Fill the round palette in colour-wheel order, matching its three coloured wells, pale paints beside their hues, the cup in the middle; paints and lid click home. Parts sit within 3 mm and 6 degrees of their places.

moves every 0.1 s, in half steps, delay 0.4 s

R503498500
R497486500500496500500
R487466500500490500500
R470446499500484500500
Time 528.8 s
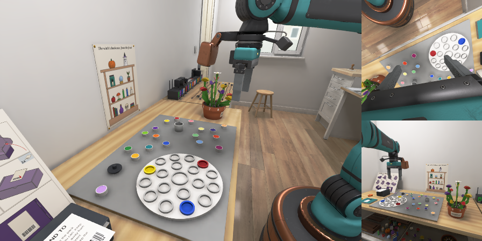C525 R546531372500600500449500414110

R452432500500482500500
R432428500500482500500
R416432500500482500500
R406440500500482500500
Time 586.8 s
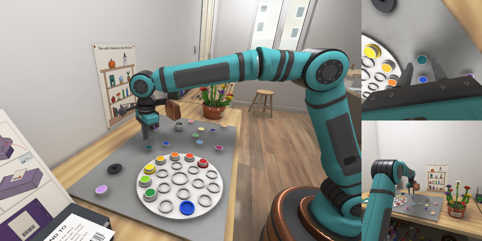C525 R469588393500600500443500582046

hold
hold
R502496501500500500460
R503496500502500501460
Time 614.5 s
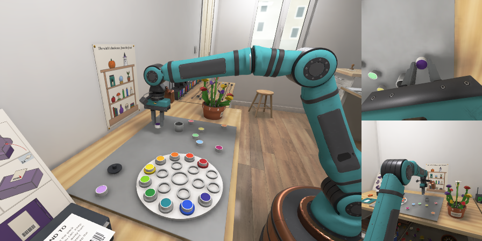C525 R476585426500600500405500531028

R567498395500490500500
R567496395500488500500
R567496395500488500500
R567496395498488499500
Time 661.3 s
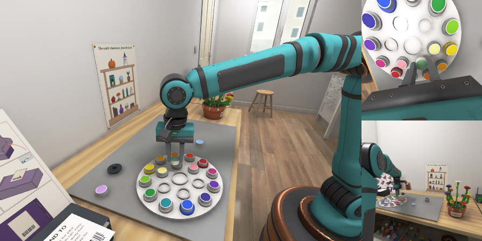C525 R496584359500600501400500505028

R493508477
R497502490500504500500
hold
hold
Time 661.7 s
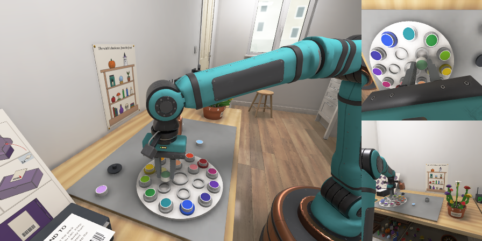C525 R490586343500600500401500511028

hold
hold
R503496502
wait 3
R504510501
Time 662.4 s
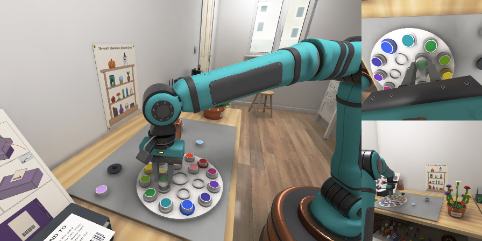C525 R489587341500600500401500514028

R504522501
R504530501
R502528501
R503532502
R504534501
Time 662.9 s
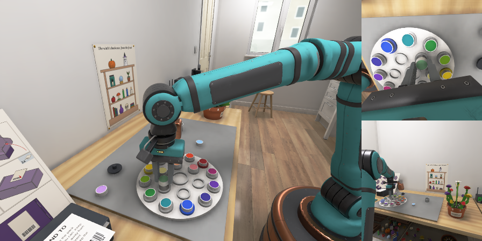C525 R489587341500600500401500514028

R503536500
R503532500
R504516501
R504502501
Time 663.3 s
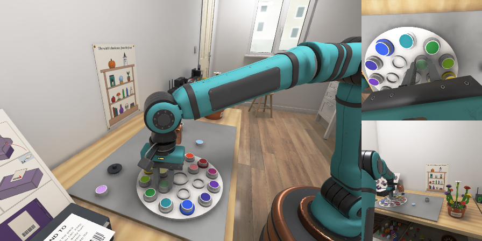C525 R489592342500600500401500514028

R504498501
hold
hold
R504498501500500500518
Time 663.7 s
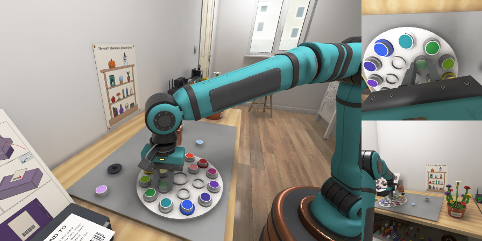C525 R489593341499600500401499514028

R504496501
R504494501
R502490501
R502476501
R505462507
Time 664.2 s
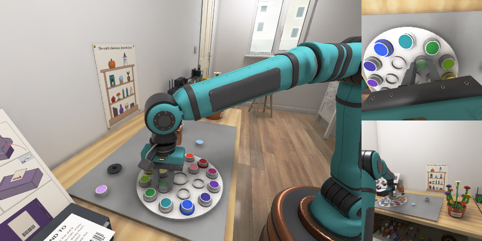C525 R489593341499600500401499514038

R521456534500504500500
R538464568500508500500
R553476598500510500500
R559486613500510500500
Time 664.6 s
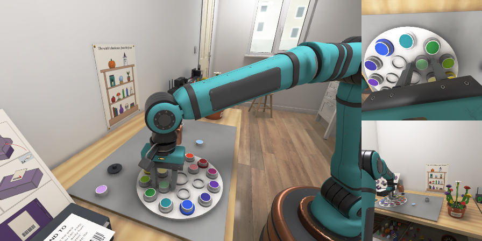C525 R489592342500600500401500514046

R564494619500510500500
R565498622501510498500
R566496620501510498500
R564496619501510498500
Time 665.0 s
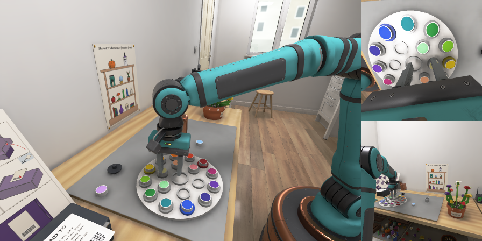C525 R495586351500600500402500517046

R563496621500510500500
R561498619502510501500
R559500613502510501500
R555502599503510500500
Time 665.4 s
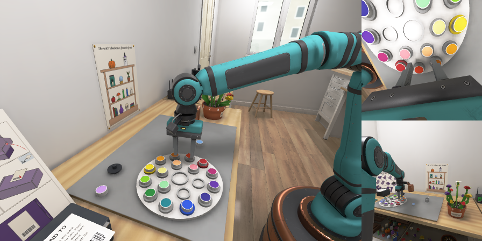C525 R506585373500600500403500523046

R542506576501510498500
R529510553501510498500
R516508528
hold
